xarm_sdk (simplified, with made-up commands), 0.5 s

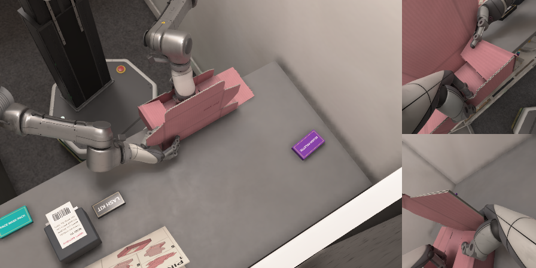R 554 -90 923, -21 95 -25, 92 11 -38, 38, tips 16 34 133, 24 85 137, 6 91 135, -11 101 132. L 464 48 885, -30 9 -95, -88 37 31, 0, tips 17 -40 134, 26 -55 134, 5 -53 132, -11 -50 129. Base. Camera 951 -451 2170, -23 32 -92, 74 68 5
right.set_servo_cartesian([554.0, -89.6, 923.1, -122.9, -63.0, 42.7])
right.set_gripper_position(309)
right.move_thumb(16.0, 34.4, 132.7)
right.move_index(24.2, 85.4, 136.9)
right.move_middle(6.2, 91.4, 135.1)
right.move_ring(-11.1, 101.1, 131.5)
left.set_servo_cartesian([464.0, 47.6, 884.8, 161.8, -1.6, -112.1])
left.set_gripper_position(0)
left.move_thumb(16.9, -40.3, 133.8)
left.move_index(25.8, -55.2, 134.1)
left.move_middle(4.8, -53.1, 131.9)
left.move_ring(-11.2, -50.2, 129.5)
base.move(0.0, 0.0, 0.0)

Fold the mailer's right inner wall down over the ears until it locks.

right.set_servo_cartesian([557.2, -96.3, 919.7, -118.2, -61.2, 40.8])
right.set_gripper_position(574)
right.move_thumb(11.0, 4.2, 133.5)
right.move_index(24.5, 91.8, 134.9)
right.move_middle(6.3, 91.5, 135.6)
right.move_ring(-11.1, 91.5, 131.5)
left.set_servo_cartesian([464.1, 47.7, 884.5, 161.3, -1.6, -112.2])
left.set_gripper_position(3)
left.move_thumb(18.9, -73.2, 117.8)
left.move_index(21.2, -39.2, 126.0)
left.move_middle(5.7, -46.2, 127.9)
left.move_ring(-11.2, -50.2, 129.1)
base.move(-0.1, -0.1, 0.0)
